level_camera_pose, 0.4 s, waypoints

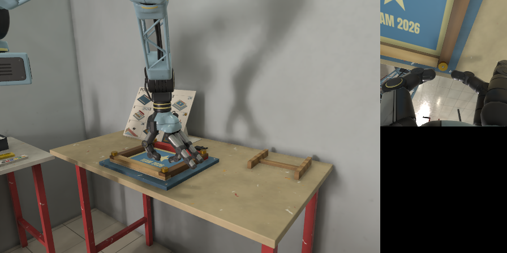R -97 349 900, 0 100 0, 89 0 -45, 33, tips 0 -30 158, 30 122 159, 0 27 160, -30 125 157. Camera 433, -1 25 97, 100 2 0
R476587475500600500589500455033t500500500i500500500m500500500r500500500

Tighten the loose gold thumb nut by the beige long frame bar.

R476596475500600500592500462033i500504497
